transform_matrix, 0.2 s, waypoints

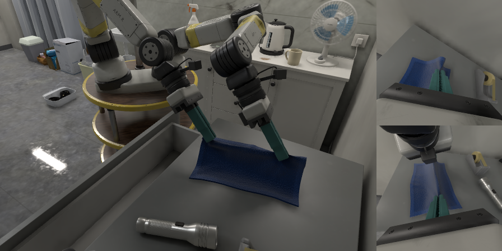R 718 145 256, 55 42 -72, 78 -55 28, 4. L 826 294 259, 54 38 -75, 78 -56 28, 4. Camera 1225 -28 654, -81 18 -56, 22 98 0
right matrix: 0.278 0.784 0.555 0.718 0.716 -0.554 0.424 0.145 0.640 0.279 -0.716 0.256; gripper: 0.004
left matrix: 0.317 0.780 0.539 0.826 0.739 -0.559 0.375 0.294 0.594 0.279 -0.754 0.259; gripper: 0.004

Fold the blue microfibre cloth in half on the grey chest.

right matrix: 0.193 0.735 0.650 0.723 0.781 -0.516 0.351 0.126 0.593 0.440 -0.674 0.289; gripper: 0.000
left matrix: 0.235 0.733 0.639 0.831 0.800 -0.519 0.301 0.276 0.552 0.441 -0.708 0.291
